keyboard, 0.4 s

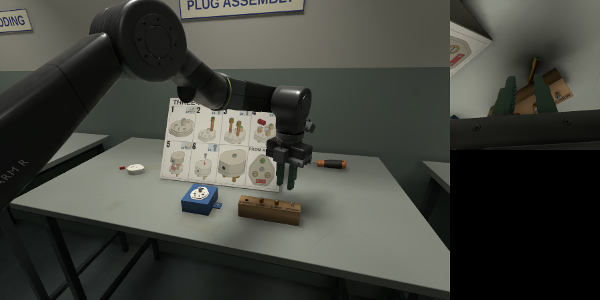R 159 339 557, 0 100 0, 69 0 -72, 23. Base. Camera 417, -1 39 92, 100 3 0

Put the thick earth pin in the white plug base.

> d19 f23 s8 e17
